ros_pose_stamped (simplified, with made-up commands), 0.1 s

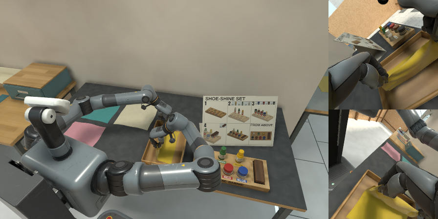R 424 -164 117, 0 3 -100, -20 98 3, 0, tips 17 37 124, 24 50 125, 6 47 123, -14 42 56. L 610 -128 116, 0 -2 -100, -19 98 -2, 0, tips 16 -37 123, 24 -47 124, 6 -43 123, -14 -43 56. Base. Camera -182 -542 994, 66 35 -66, 44 -90 -3
right_pose: {position: {x: 0.4240, y: -0.1641, z: 0.1169}, orientation: {x: -0.098, y: 0.995, z: 0.013, w: 0.001}}
right_gripper: {position: 0.0000}
right_thumb: {thumb_x: 0.0173, thumb_y: 0.0369, thumb_z: 0.1236}
right_index: {index_x: 0.0238, index_y: 0.0504, index_z: 0.1248}
right_middle: {middle_x: 0.0056, middle_y: 0.0470, middle_z: 0.1231}
right_ring: {ring_x: -0.0135, ring_y: 0.0425, ring_z: 0.0563}
left_pose: {position: {x: 0.6101, y: -0.1281, z: 0.1161}, orientation: {x: 0.095, y: -0.995, z: 0.011, w: 0.003}}
left_gripper: {position: 0.0000}
left_thumb: {thumb_x: 0.0159, thumb_y: -0.0370, thumb_z: 0.1232}
left_index: {index_x: 0.0235, index_y: -0.0474, index_z: 0.1239}
left_middle: {middle_x: 0.0056, middle_y: -0.0435, middle_z: 0.1226}
left_ring: {ring_x: -0.0136, ring_y: -0.0432, ring_z: 0.0562}
base: {forward: 0.0000, left: 0.0000, turn_left: 0.000}

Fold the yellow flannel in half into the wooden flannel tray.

right_pose: {position: {x: 0.4221, y: -0.1576, z: 0.1097}, orientation: {x: -0.099, y: 0.995, z: 0.013, w: 0.002}}
right_gripper: {position: 0.0004}
right_thumb: {thumb_x: 0.0210, thumb_y: 0.0703, thumb_z: 0.1078}
right_index: {index_x: 0.0227, index_y: 0.0314, index_z: 0.1156}
right_middle: {middle_x: 0.0056, middle_y: 0.0355, middle_z: 0.1157}
right_ring: {ring_x: -0.0134, ring_y: 0.0421, ring_z: 0.0565}
left_pose: {position: {x: 0.6085, y: -0.1225, z: 0.1089}, orientation: {x: 0.094, y: -0.995, z: 0.011, w: 0.003}}
left_thumb: {thumb_x: 0.0213, thumb_y: -0.0682, thumb_z: 0.1081}
left_index: {index_x: 0.0225, index_y: -0.0309, index_z: 0.1161}
left_middle: {middle_x: 0.0056, middle_y: -0.0324, middle_z: 0.1155}
left_ring: {ring_x: -0.0134, ring_y: -0.0426, ring_z: 0.0566}
